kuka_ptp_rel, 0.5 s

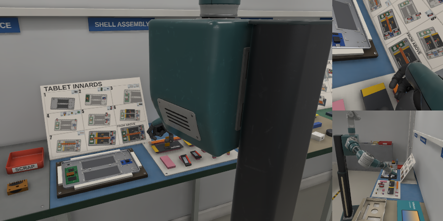R joints 62 64 -98 112 37 -34 46, 477 -184 37, 0 1 -100, 89 46 0, 22, tips 16 21 106, 17 72 108, 6 44 74, -10 40 66, -21 40 59. Torso joints 759. Base. Camera -290 382 530, 74 -57 -35, -61 -79 0

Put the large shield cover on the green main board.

PTP_REL {A1 14.46, A2 3.43, A3 -16.04, A4 -9.89, A5 49.03, A6 13.02, A7 -58.63}
GRIP(22.5)
SET_torso({t1 1.4})
